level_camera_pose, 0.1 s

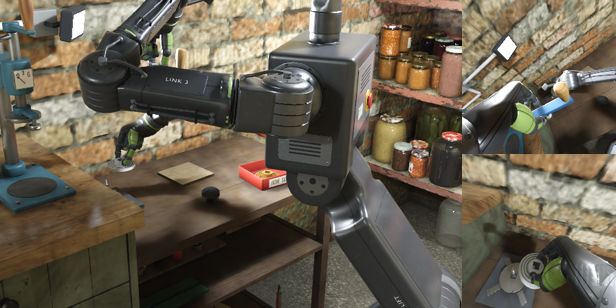R -305 619 1515, -36 90 -25, -58 -1 81, 16, tips 16 25 124, 15 68 125, 6 45 62, -10 43 56, -22 42 51. L -169 320 1333, 1 100 2, 67 1 -74, 6, tips 15 -32 124, 15 -62 125, 7 -45 63, -10 -43 56, -22 -42 51. Base. Camera 750, 0 37 93, 100 -1 0
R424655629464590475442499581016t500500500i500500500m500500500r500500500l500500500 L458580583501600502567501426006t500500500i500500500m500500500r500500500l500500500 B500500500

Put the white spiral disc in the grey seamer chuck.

R416653621464590475442499582001t502523493i503478493 L458580583501600502567501426000t506463482i510544473l501501500
